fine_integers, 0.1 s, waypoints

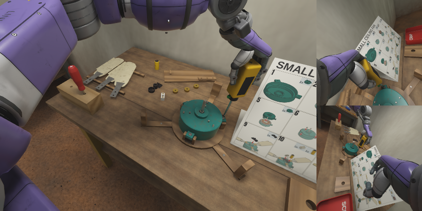R 463 -332 322, 0 0 -100, 61 79 0, 16, tips 17 25 106, 17 69 108, 6 44 74, -10 40 66. L 578 26 228, -4 -6 -100, -67 74 -2, 36, tips 15 -19 125, 22 -71 126, 4 -71 126, -12 -66 122. Base. Head 32 47. Camera 161 43 490, 58 36 -73, 53 -85 0
46267,-33171,32164,10120,29717,56,1578,1671,2532,10615,1728,6870,10795,632,4350,7405,-987,4047,6601,57786,2557,22823,11044,-28747,634,3633,1471,-1924,12453,2220,-7051,12587,399,-7063,12551,-1192,-6607,12181,0,0,0,5636,8195

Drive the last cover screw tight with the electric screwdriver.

46277,-33180,32165,10121,29664,153,1606,1755,2432,10684,1701,6952,10848,634,4373,7261,-985,4047,6611,58049,2412,22950,20791,-22951,874,2120,1693,-4407,11868,2134,-5463,12179,365,-6326,12324,-1139,-6237,12105,-24,-3,0,5595,8197
